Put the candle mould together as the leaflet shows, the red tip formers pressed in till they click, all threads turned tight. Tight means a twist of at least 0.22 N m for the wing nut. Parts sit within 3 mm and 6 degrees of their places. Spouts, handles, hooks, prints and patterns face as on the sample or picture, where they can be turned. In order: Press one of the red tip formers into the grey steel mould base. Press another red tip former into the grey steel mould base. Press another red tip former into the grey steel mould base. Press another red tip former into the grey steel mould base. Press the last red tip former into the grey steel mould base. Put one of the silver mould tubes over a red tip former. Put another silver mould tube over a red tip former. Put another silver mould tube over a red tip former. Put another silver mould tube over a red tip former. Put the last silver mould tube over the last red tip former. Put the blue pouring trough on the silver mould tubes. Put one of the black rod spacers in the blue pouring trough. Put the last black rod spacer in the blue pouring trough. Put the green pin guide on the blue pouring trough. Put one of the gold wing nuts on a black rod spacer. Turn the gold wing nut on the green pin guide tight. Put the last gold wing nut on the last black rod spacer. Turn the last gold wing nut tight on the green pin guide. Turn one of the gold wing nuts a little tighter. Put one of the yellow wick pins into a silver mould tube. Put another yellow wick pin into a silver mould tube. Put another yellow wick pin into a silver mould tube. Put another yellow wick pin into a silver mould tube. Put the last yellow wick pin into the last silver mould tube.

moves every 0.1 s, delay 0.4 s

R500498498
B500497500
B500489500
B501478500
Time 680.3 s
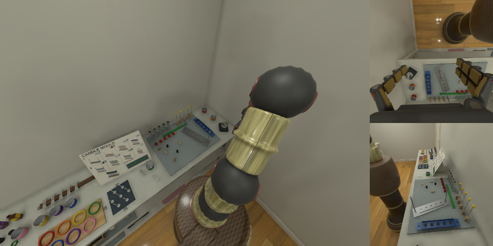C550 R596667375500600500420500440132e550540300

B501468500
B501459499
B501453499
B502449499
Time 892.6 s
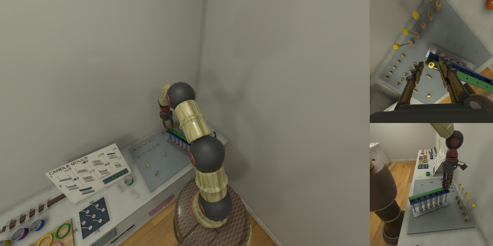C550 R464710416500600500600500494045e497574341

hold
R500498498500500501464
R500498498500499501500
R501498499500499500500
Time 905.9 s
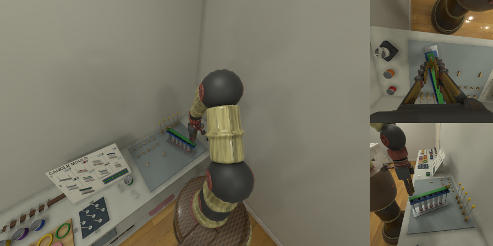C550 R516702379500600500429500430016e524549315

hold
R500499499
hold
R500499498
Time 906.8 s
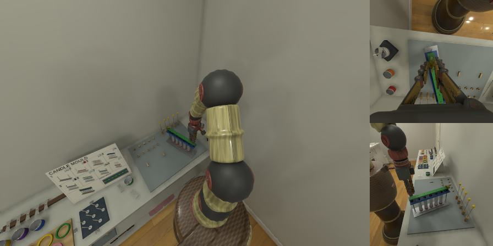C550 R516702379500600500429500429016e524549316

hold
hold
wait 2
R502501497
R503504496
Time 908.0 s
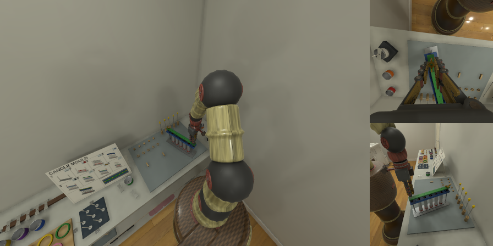C550 R517704378500600500429500429016e524550316

R500505498
R500504498
R500502498
hold
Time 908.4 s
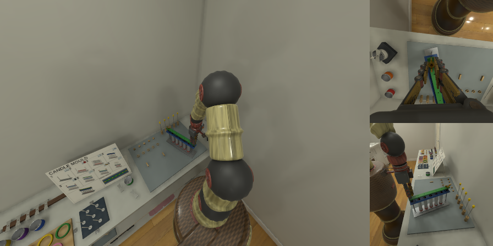C550 R518707377500600500429500429016e524551318

hold
R500500498500515500500
R500500498500532500500
R500500498500548500500
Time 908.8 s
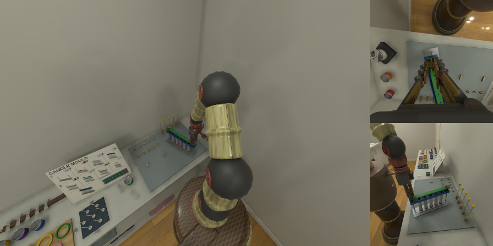C550 R518709377500600500429500429016e524552319

R500500498500557500500
R500500498500562500500
R500500498500563500500
R500500498500563500500
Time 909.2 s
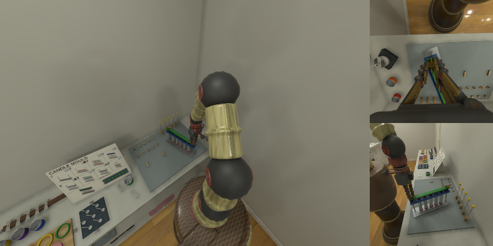C550 R518709377500600500416500445016e524553320

R500500498500564500500
R500500498500564500500
R501500498500563500500
R501500498500563500500
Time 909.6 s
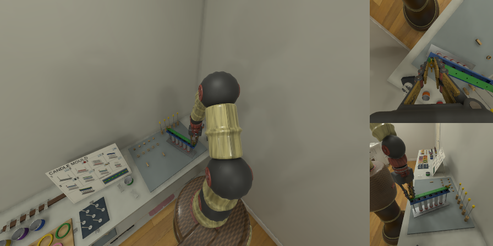C550 R518709377500600500403500526016e524553320

R500500498500564500500
R500500498500564500500
R500500498500563500500
R500500498500563500500
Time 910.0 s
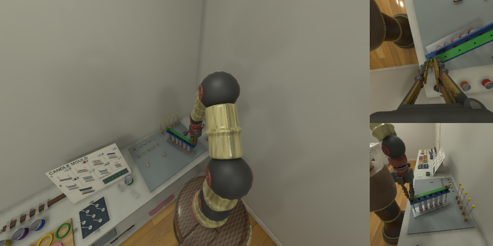C550 R518709377500600500459500591016e524553320

R500500498500562500500
R501500498500554500500
R501500498500542500500
R501500498500524499500
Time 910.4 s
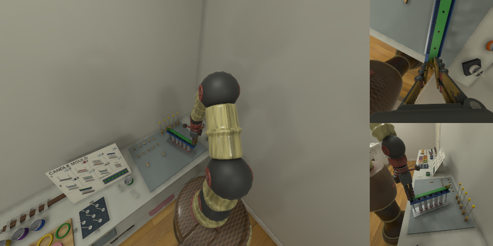C550 R518709377500600500546500589016e524553319

R501500497500510499500
hold
hold
R501500497500499500529
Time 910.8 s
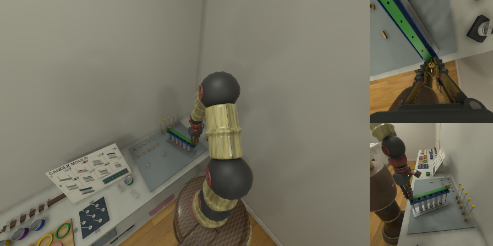C550 R518709377500600500594500533016e524553319

R501500497500497500500
hold
hold
hold
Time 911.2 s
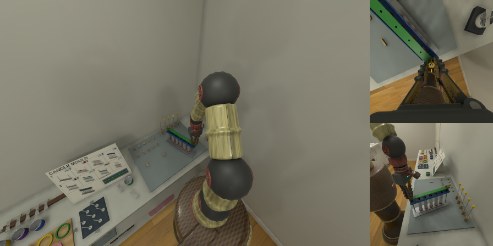C550 R518709377500600501597500525016e524553319

R500499497499497500500
R500498498500484500500
R500498499500469500500
R500499499500453500500
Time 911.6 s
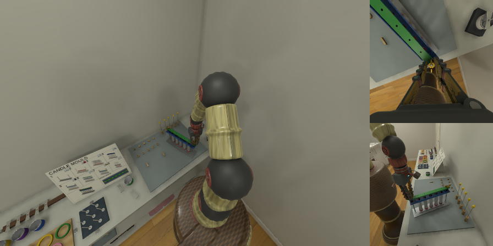C550 R518710377500600501596500528028e524553319

R500499499500443500500
R500498499500439500500
R500498499500438500500
R500498499500437500500
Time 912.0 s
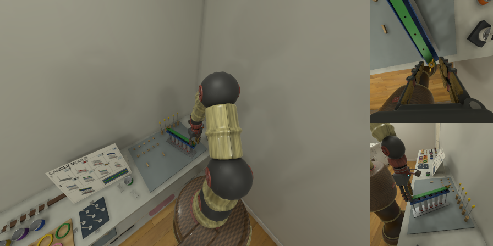C550 R518710377500600500583500555045e524553320

R500498499500437500500
R500498499500438500500
R500498499500438500500
R501499498500437500500
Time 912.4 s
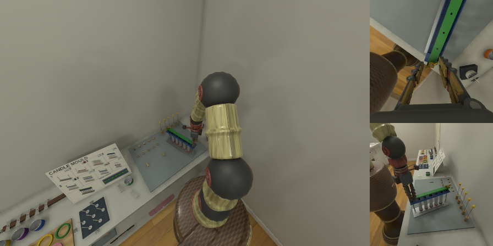C550 R518710377500600500512500599045e524553320

R501499498500437500500
R500499499500438500500
R500498499500438500500
R500498499500438500500
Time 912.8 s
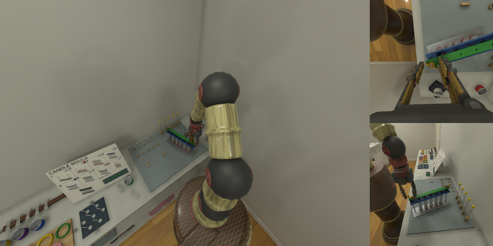C550 R518710377500600500430500571045e524553320

R500498499500437500500
R500498499500437500500
R500499498500438500500
R500499498500438500500
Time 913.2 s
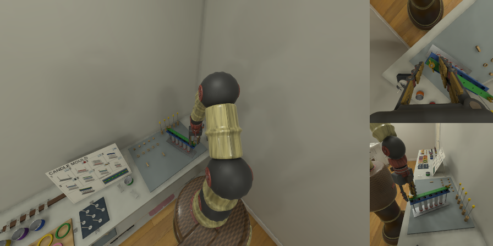C550 R518710377500600500401500490045e524553320

R499499498500437500500
R499498499500437500500
R500498499500438500500
R500498498500438500500
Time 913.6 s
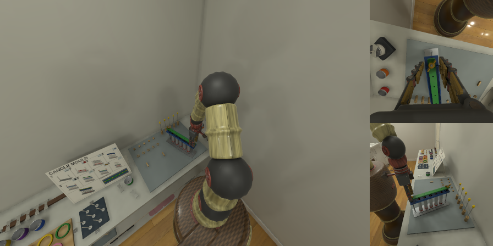C550 R518710377500600500445500416045e524553320

R500498498500438500500
R500498498501437500500
R500499499500439500500
R500499498500447500500
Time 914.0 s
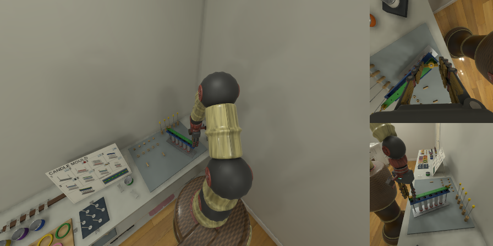C550 R518710377500600500531500405045e524553320

R500499499500457500500
R500498499500475500500
R500498498500491500500
hold
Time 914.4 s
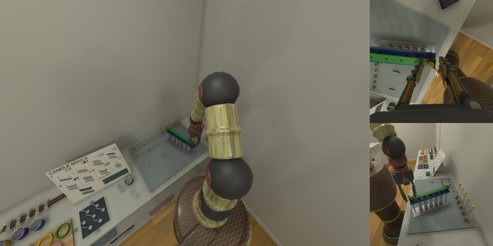C550 R518710377500600500593500463045e524553320

hold
R500498499500499500465
R500499499500498500500
hold
